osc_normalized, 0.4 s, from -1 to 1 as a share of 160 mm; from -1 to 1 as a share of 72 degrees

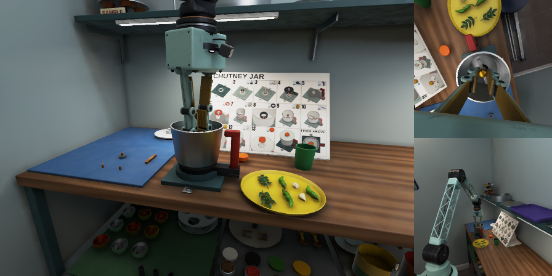R 727 -213 107, 1 0 -100, 6 100 0, 25. Camera 416 180 266, 55 -78 -30, -81 -58 1

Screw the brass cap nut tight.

[0.000, 0.003, -0.001, 0.000, 0.000, -0.016, 0.82]
